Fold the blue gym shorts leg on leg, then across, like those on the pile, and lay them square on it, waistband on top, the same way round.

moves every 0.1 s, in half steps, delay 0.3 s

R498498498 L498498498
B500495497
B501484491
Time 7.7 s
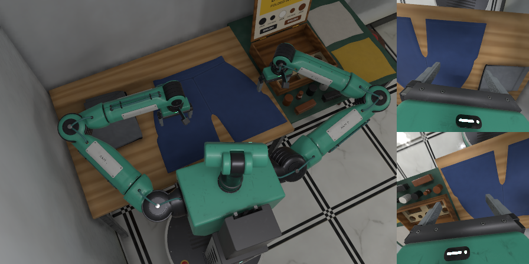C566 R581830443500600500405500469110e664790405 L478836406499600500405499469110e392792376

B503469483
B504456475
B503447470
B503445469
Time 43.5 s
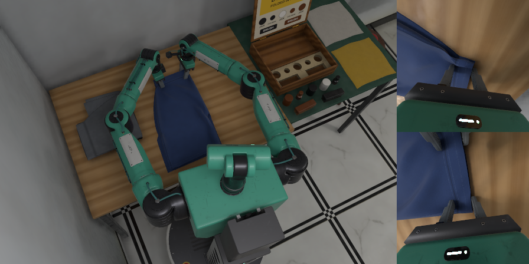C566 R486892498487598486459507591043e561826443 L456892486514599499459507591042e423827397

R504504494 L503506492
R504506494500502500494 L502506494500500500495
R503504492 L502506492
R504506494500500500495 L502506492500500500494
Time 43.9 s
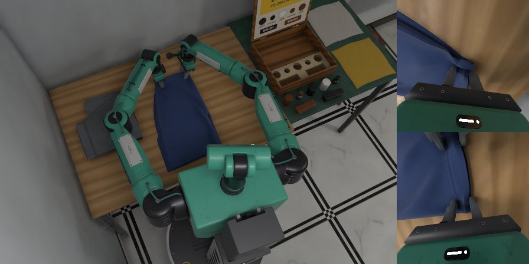C566 R486892498487598487458507591032e563826443 L457892485514599499459507591031e422827396

R504506494 L503506492
R506506494500500500493 L502508494500500502493
R505506492 L502506492
R505506492500500500492 L502508492500498500492
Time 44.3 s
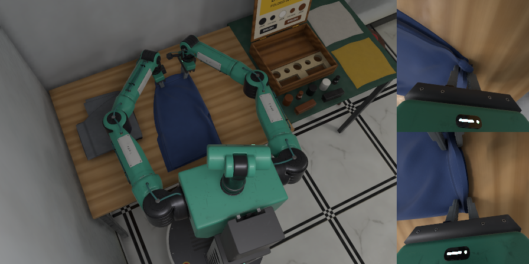C566 R486892497487598487459507591021e564826444 L457892484515599499459507591021e421828396

R505506492500500500492 L503508490
R507508492 L501512488500500500495
R505506492 L501512490498500502495
R506506494 L500514492498500502500
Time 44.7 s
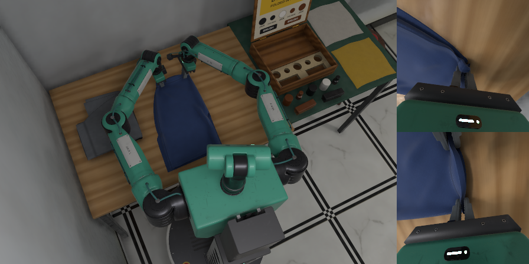C566 R487891495486598487459506591008e566826444 L458891483514599499459507591010e420827395

L500514492
hold
hold
R504496496 L500502492
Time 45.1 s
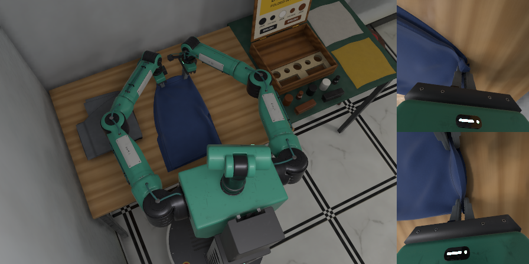C566 R487891494486598487459506591008e568827445 L458891482514599500459506591007e419827395

R504486496502500500500 L500492492500500502500
R506476496504500500500 L500480492502500502500e494482500
R506466494506500502500 L502466492504500504500e492478498
R505460492 L501458490e492484495
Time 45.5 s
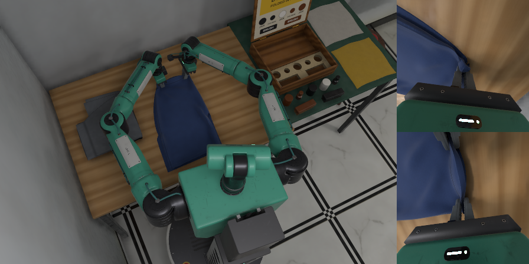C566 R487891494486598487459506591008e568826445 L458891482514599499459506591007e418827395

R507460490 L503460486e494482498
R507462486 L505464484500500500500
R509466483 L505464484
R509468483 L505468484
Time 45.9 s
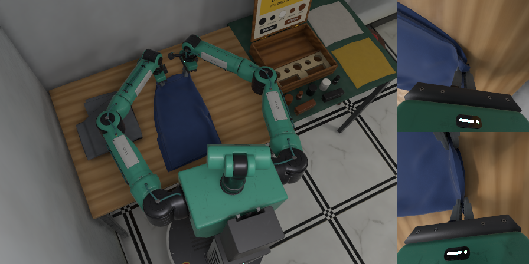C566 R488884493485598490459503591007e573823446 L459884480513599502459503591007e415824393

R509474483 L505474484
R507484490 L503484488
hold
hold
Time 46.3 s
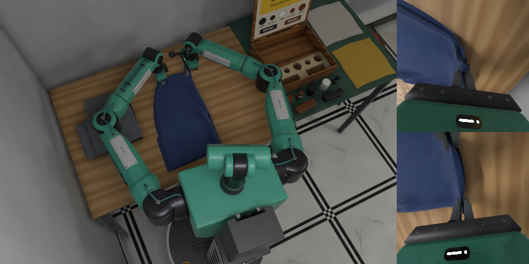C566 R489877490485598490459503591007e577820447 L460878477513599502459503591007e413820392

hold
R503484492 L503482490
R509468483502500500500 L507468482502500502500
R512458475 L509458475
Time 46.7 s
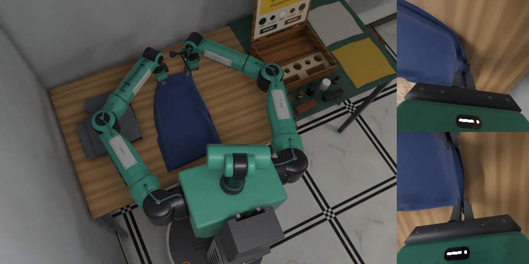C566 R490876489485598490459503591007e578819447 L461876476513599502459504591007e412819391

R514456471502500502500 L510454471502500502500
R514452469504500502500e528474502 L512452467502500502500
R518452465 L514452465504500502500
R518450461506500502500 L516450461506500504500
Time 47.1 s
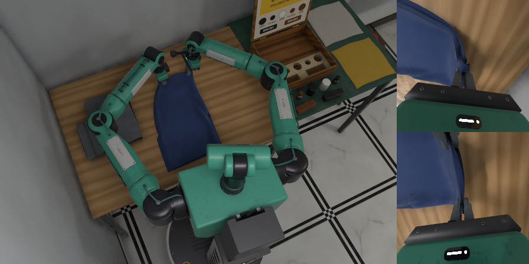C566 R491869486485598491459502591007e582816447 L462870473512599503459502591007e409817390

R519452459508500503500 L517450459506500504500e483468485
R520454461508500503500 L517454457506500504500e483472485
R520460461506500502500 L517458459506500504500
R518464463504500502500 L516466463506500504500
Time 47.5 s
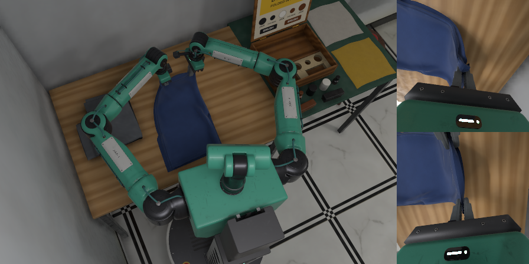C566 R495859478483598495459497591007e590811447 L465860465511599507459498591007e405812387

R516474467504500502500 L512472467504500504500
R509484481 L507482480
R504492494
hold
